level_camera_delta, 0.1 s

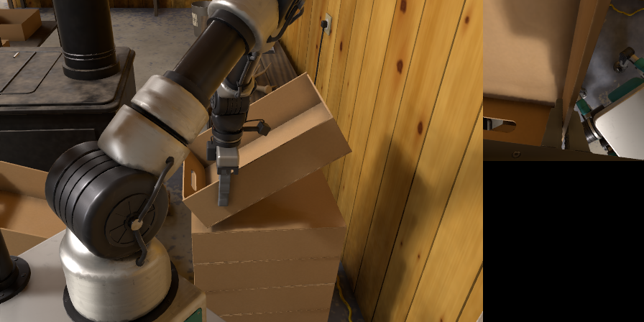R -27 663 858, -5 100 0, 9 0 -100, 5. Camera 1426, 1 54 84, 100 -3 0

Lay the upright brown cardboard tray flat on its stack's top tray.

R500506501500500514496
